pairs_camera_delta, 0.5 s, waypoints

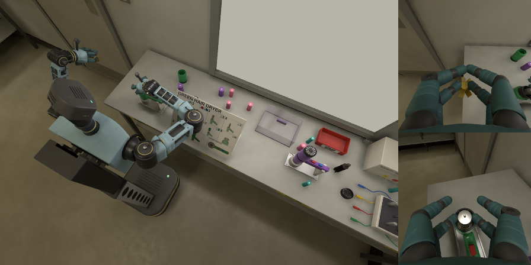R -372 -294 1255, -57 -26 78, 69 -67 28, 43, tips 19 -30 131, 19 30 131, -19 20 129, -19 -20 129. L -606 -455 1179, 38 -40 83, 89 41 -21, 0, tips 19 9 127, 19 -4 124, -19 -13 130, -19 13 130. Base. Camera 1997, -2 -41 -91

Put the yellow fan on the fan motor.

R: position x=+0 y=+0 z=+0 rotation rx=-0.6 ry=+0.0 rz=+0.1 grip=+4 thumb thumb_x=+0 thumb_y=-2 thumb_z=+0 index index_x=+0 index_y=+2 index_z=+0 middle middle_x=+0 middle_y=+10 middle_z=+2 ring ring_x=+0 ring_y=-11 ring_z=+2 | L: position x=+0 y=+1 z=+0 thumb thumb_x=+0 thumb_y=-24 thumb_z=-18 index index_x=+0 index_y=+31 index_z=-29 middle middle_x=+0 middle_y=+43 middle_z=-37 ring ring_x=+0 ring_y=-43 ring_z=-37 | base forward=+0 left=+0 turn_left=+0.0
